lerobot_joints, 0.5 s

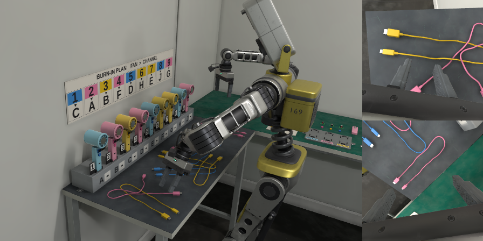R joints 96 73 -93 107 93 -92 -23, 405 -358 226, 0 0 -100, 83 -55 0, 110. L joints 52 78 -91 128 34 -88 136, 302 402 60, 16 50 -85, 96 -29 1, 42. Torso joints 460. Base. Camera -254 1376 808, 43 -82 -39, -87 -49 6
{"right_j1.pos": 96.1, "right_j2.pos": 73.2, "right_j3.pos": -93.2, "right_j4.pos": 106.9, "right_j5.pos": 92.6, "right_j6.pos": -92.0, "right_j7.pos": -22.9, "right_grip.pos": 100, "left_j1.pos": 51.6, "left_j2.pos": 77.5, "left_j3.pos": -90.6, "left_j4.pos": 128.5, "left_j5.pos": 34.0, "left_j6.pos": -88.4, "left_j7.pos": 136.3, "left_grip.pos": 38, "t1.pos": 460.3, "forward.pos": 0.0, "left.pos": 0.0, "turn_left.pos": 0.0}

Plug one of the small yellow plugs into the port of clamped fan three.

{"right_j1.pos": 96.1, "right_j2.pos": 73.2, "right_j3.pos": -93.2, "right_j4.pos": 106.9, "right_j5.pos": 92.6, "right_j6.pos": -92.0, "right_j7.pos": -22.9, "right_grip.pos": 100, "left_j1.pos": 50.1, "left_j2.pos": 77.3, "left_j3.pos": -83.5, "left_j4.pos": 121.0, "left_j5.pos": 54.1, "left_j6.pos": -95.2, "left_j7.pos": 160.9, "left_grip.pos": 38, "t1.pos": 460.3, "forward.pos": 0.1, "left.pos": 0.0, "turn_left.pos": 0.0}
